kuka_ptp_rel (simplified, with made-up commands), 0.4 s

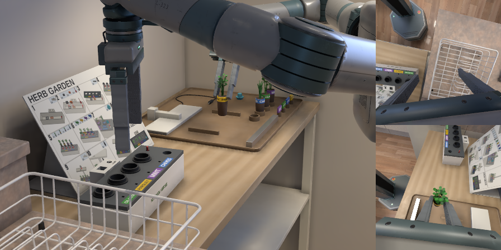R joints 101 90 -104 117 -66 64 -50, 466 -407 161, 18 52 -83, 95 -33 0, 33. L joints 113 52 -95 86 103 -104 35, 624 398 332, 0 0 -100, 0 100 0, 128. Torso joints 720. Base. Camera 440 1409 697, 7 -94 -33, -100 -7 -2

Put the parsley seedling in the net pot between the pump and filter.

R: PTP_REL {A1 3.56, A2 -14.61, A3 -3.85, A4 1.23, A5 -4.51, A6 -7.41, A7 15.00}
R: GRIP(28.7)
L: PTP_REL {A1 0.01, A2 0.05, A3 0.13, A4 0.08, A5 -0.01, A6 -0.11, A7 0.07}
